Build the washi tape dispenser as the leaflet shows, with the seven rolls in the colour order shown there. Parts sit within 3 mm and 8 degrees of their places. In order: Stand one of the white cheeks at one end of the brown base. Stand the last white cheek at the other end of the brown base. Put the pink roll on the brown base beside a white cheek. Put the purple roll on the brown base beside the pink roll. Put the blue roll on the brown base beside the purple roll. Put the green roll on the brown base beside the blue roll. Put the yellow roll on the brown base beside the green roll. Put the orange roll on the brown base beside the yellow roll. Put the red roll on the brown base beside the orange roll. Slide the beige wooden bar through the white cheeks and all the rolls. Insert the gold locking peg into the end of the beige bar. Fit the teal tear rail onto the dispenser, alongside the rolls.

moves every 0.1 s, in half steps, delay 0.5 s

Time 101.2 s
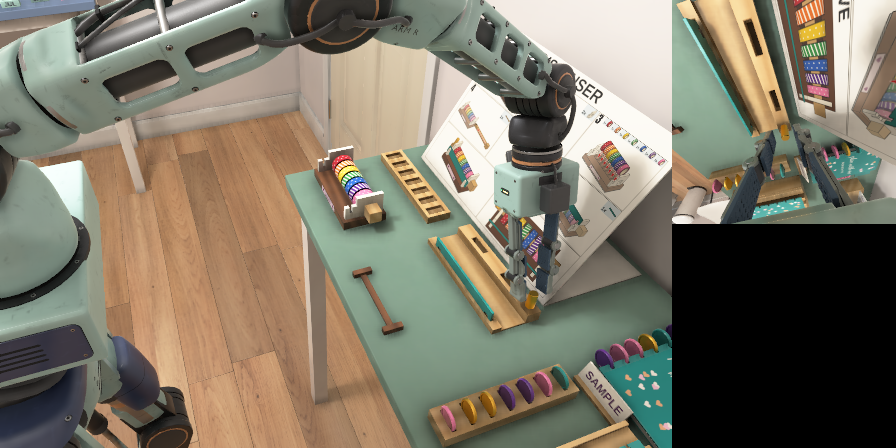C542 R571652384511594468595501533032e497541371

hold
hold
hold
hold
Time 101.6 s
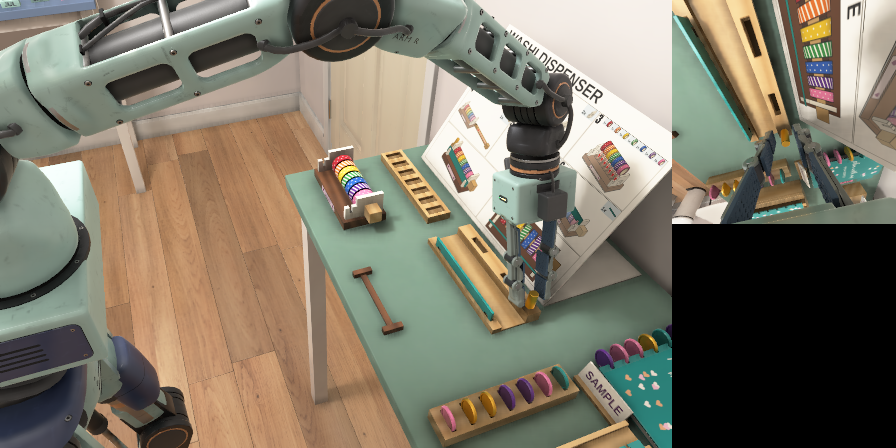C542 R571654384511594468595500533032e497542372

hold
hold
hold
R500482500
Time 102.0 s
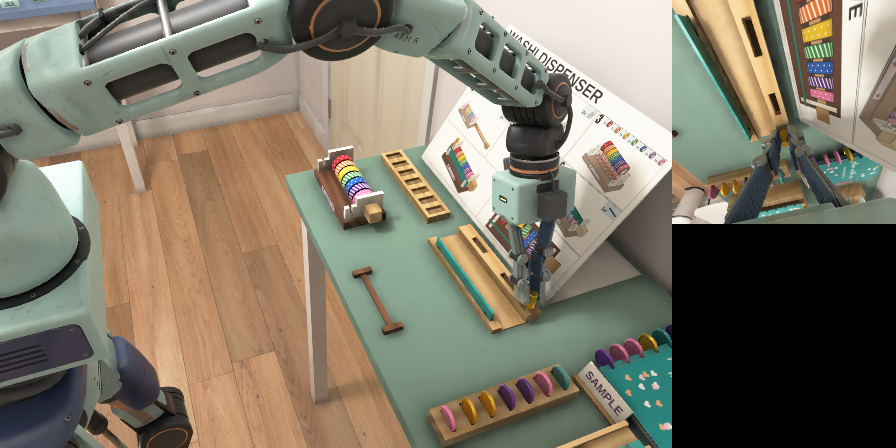C542 R571654384511594468594500533013e497542372

R499464502
R494446507
R484440518
R464454546e480460513
R444476571e480470527
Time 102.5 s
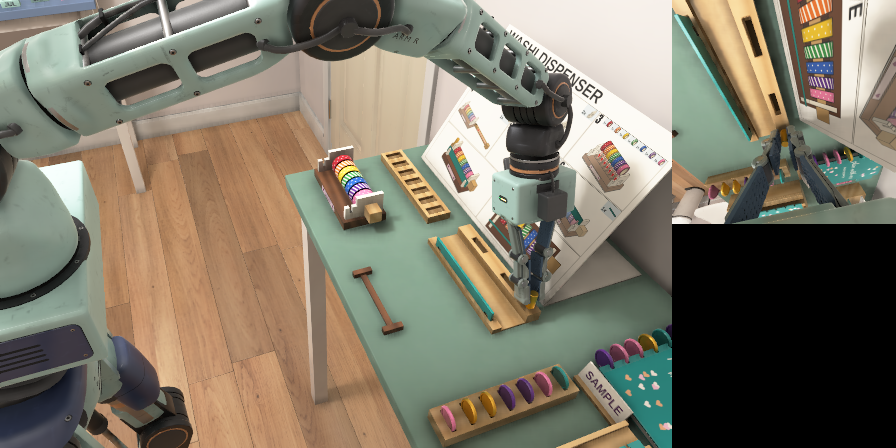C542 R571654384511594468594501533013e497542372

R437490582e479478538
R439492582500502500500
R437494582
R437494584
